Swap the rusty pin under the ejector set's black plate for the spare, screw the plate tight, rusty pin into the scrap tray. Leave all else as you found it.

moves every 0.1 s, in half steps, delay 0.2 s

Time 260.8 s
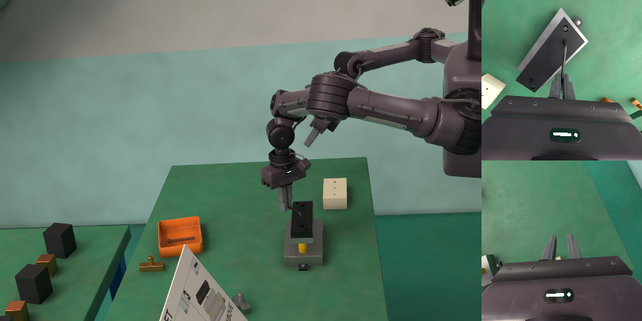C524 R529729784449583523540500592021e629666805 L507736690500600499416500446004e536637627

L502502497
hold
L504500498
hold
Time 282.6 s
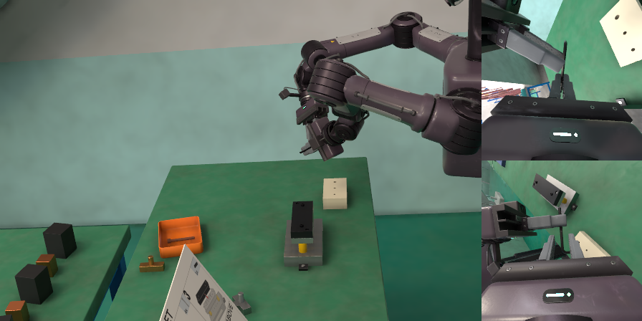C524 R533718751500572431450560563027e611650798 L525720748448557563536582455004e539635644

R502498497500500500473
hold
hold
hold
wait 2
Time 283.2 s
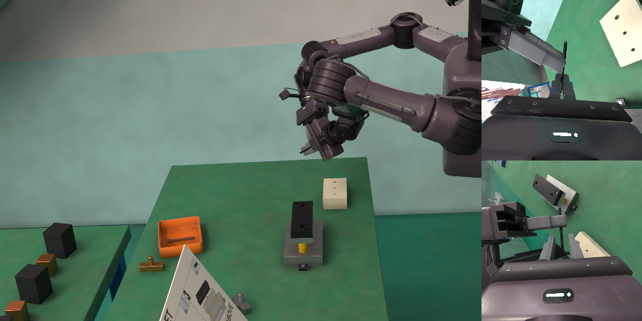C524 R533718751499572430450560563019e611651798 L525720748448557563536582455004e539635644

hold
hold
hold
hold
L501498498500500500517
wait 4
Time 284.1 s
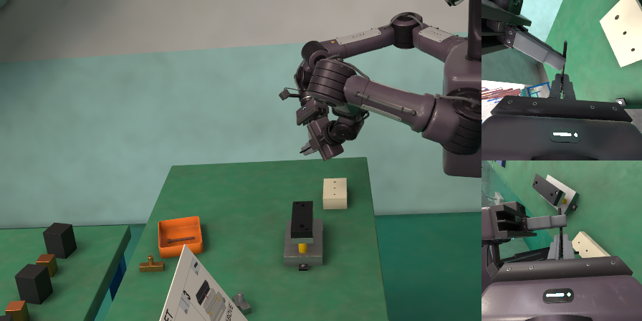C524 R533718751499572431450560563005e611651798 L525720748448557563536582455004e539635644

hold
L509490487
L525474469
L533462457
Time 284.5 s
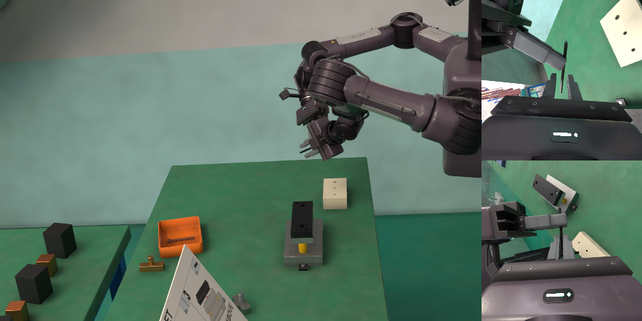C524 R533718751499572430450560563005e611651798 L525720748448557563536582455021e539635644

L537460455
L527468465
L513484484
hold
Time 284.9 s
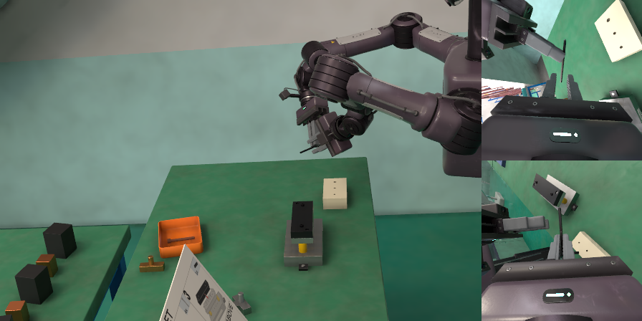C524 R533718751499572431450560563005e611651798 L532712739448557563536582455021e540629637

hold
L502500497
R499500497502500501500
R487512501508504505500
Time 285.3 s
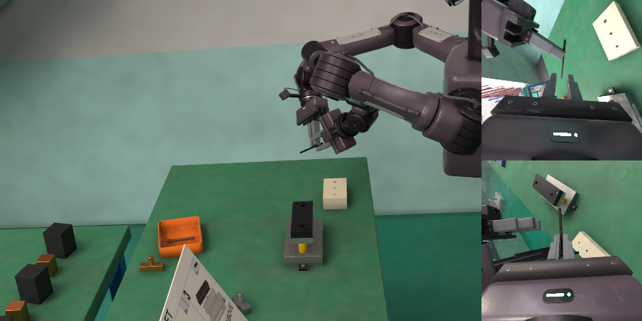C524 R533718751499572430450560563005e611651798 L533711739448557563536582455021e540629637

R474530507516506508500
R464544512523508512500
R454554516529510518500
R449556517530512520500
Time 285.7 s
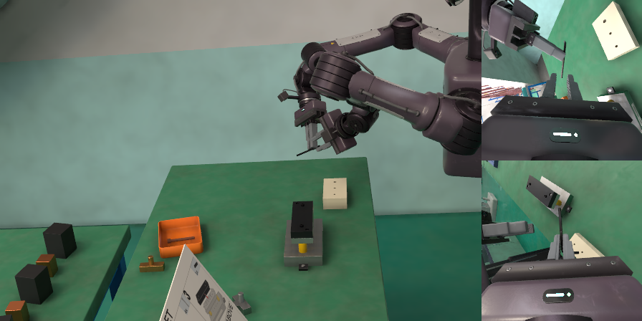C524 R530721752496576435450554567005e610651797 L533711738448557563536582455021e540629637

R448554518530512520500
R449554520530512520500
R451554521530512520500
R453554517529512518500
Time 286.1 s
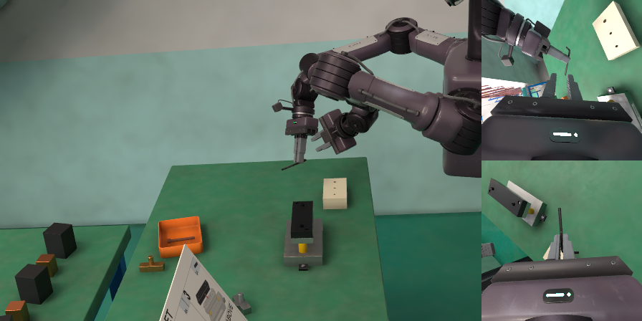C524 R519734757480586454450531581005e607654796 L533711738448557563536582455021e540629637

R459554516525510516500
R471556512520508513500
R481556507513506509500
R492556502
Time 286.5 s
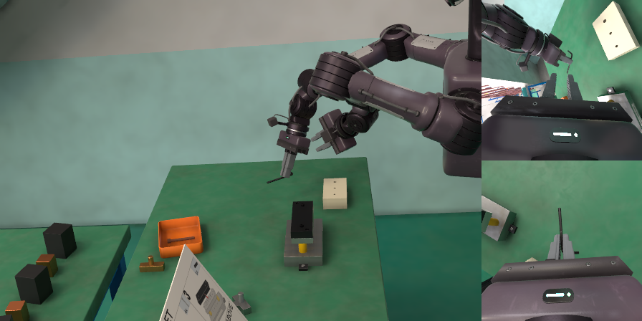C524 R508747761465590475454507589005e602659793 L533711738448557563536582455021e540629637

R500552500
R504540498
R503528499
R501518498
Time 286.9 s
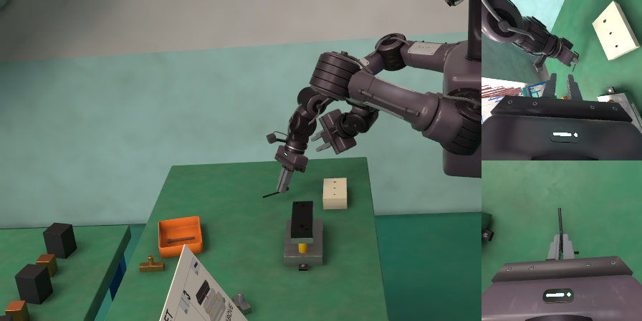C524 R505759762462590481456501590005e599665790 L533711738448557563536582455021e540629637

R501510498
R502504497
hold
hold
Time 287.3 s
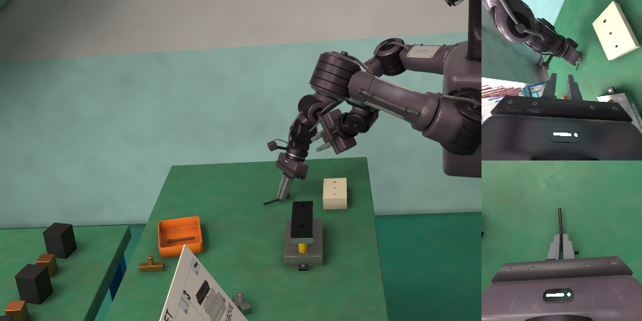C524 R505764762462590481456501590005e598668790 L533711738448557563536582455021e540629637

R502500497502500501516
hold
R501500498500500500500
hold
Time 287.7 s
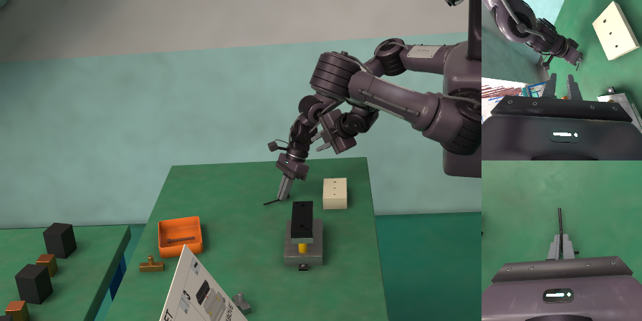C524 R505765762461590481456500590005e598668790 L533711738448557563536582455021e540629637

R503500495
hold
R503486495
R505462496
R504436500500500500529
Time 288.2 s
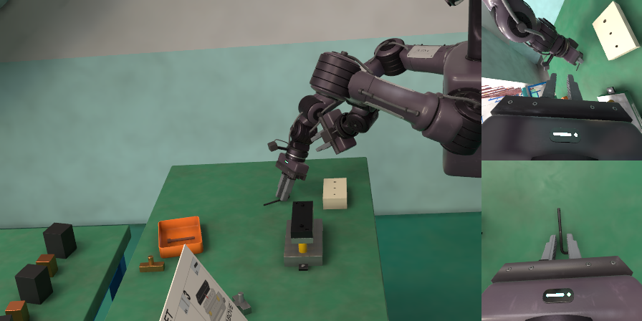C524 R505765762461590481456500590021e598668790 L533711738448557563536582455021e540629637

R508422503
R511410502
R512402503e518452512
R512398503e516446505
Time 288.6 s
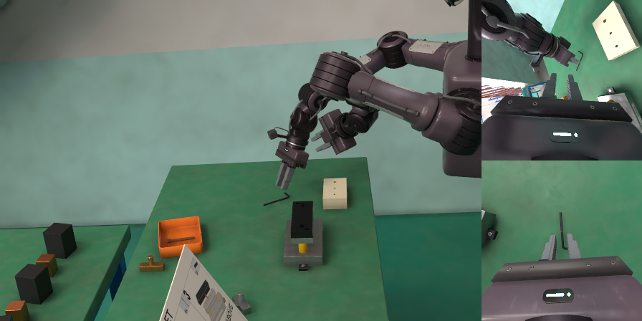C524 R506752762461590481456500590025e601662792 L533711738448557563536582455021e540629637

R514398504 Le501498498
R512420503
R506460499
hold
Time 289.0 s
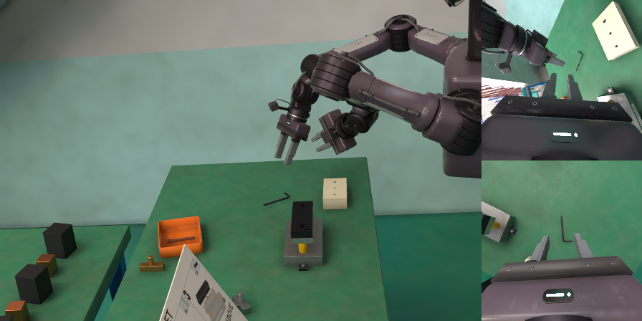C524 R508730764461590481456500590050e607650795 L533711738448557563536582455021e540629637

hold
hold
hold
hold
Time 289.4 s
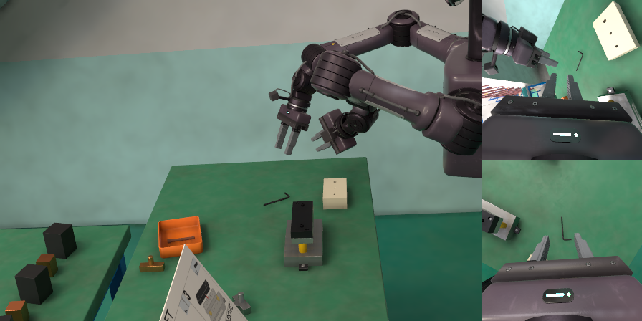C524 R509726764461590481456500590050e608648795 L533711738448557563536582455021e540628637

hold
R501496498
hold
hold
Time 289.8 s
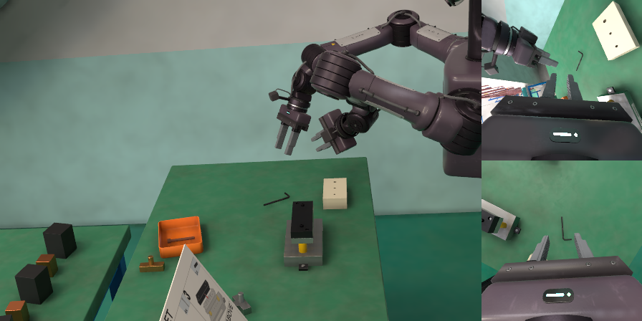C524 R509726764461590481456500590050e608648795 L533711738448557563536582455021e540628637

hold
hold
hold
hold
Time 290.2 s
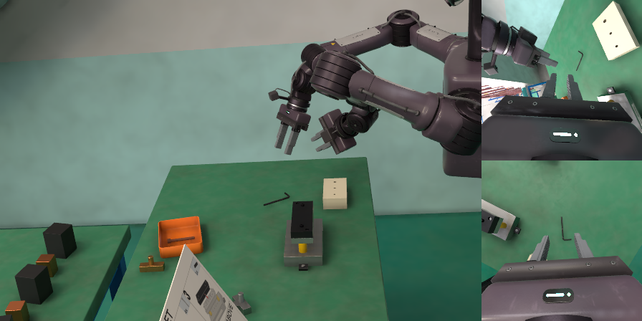C524 R509725764461590481456500590050e608648795 L533711738448557563536582455021e540628637

hold
hold
hold
hold
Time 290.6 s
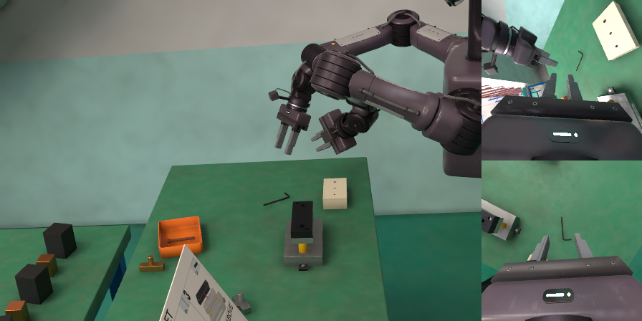C524 R509725764461590481456500590050e608648795 L533711738448557563536582455021e540628637

done
